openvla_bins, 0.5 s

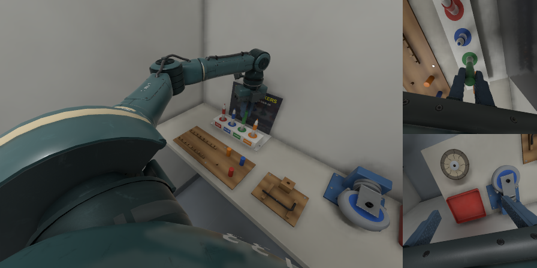R 501 122 182, 0 75 66, -62 -52 59, 110. L 186 -86 635, 0 75 66, 97 -17 18, 17. Base. Head 51 41. Camera 477, 0 -75 -66

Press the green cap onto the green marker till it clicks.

128 128 128 128 128 128 255 128 120 121 128 128 128 0 128 128 128 128 128
